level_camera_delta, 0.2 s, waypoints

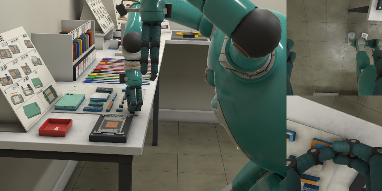R -27 478 1556, 1 100 0, 30 0 -96, 0, tips 0 -8 129, 12 5 130, -12 4 130. L 24 213 1088, 0 100 0, 9 0 100, 126, tips 0 75 145, 12 -74 147, -12 -74 147. Base. Camera 1251, 1 26 96, 100 -2 0

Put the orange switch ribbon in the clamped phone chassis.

R500500500500500500501t500501499i500499499m500500499 B500500500
